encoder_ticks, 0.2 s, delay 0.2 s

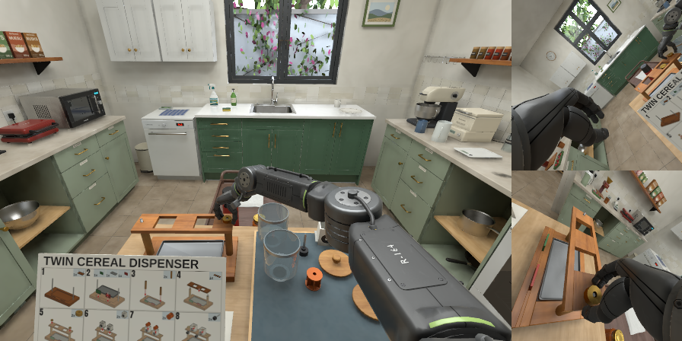R joints 85 32 -95 48 104 -45 -19, 712 -240 181, 0 0 -100, 87 49 0, 40, tips 12 13 104, 20 66 105, 5 66 105, -8 34 55, -18 33 50. L joints 115 73 -92 96 102 -52 -9, 572 330 455, 36 -11 -93, -79 50 -36, 16, tips 13 -25 105, 20 -53 105, 5 -54 106, -8 -34 55, -18 -33 50. Torso joints 851. Base. Head -28 27. Camera 136 -42 670, 78 -41 -46, -47 -88 0
3014,2414,963,2591,3230,1535,1828,40,12,13,104,20,66,105,5,66,105,-8,34,55,-18,33,50,3358,2879,997,3142,3212,1456,1949,16,13,-25,105,20,-53,105,5,-54,106,-8,-34,55,-18,-33,50,851,0,0,2048,1732,2358

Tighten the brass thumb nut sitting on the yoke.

3014,2414,963,2592,3230,1536,1829,30,12,18,104,20,61,105,5,61,105,-8,34,55,-18,33,50,3358,2879,997,3142,3211,1456,1949,17,13,-24,105,20,-53,105,5,-53,106,-8,-34,55,-18,-33,50,851,0,0,2048,1732,2358
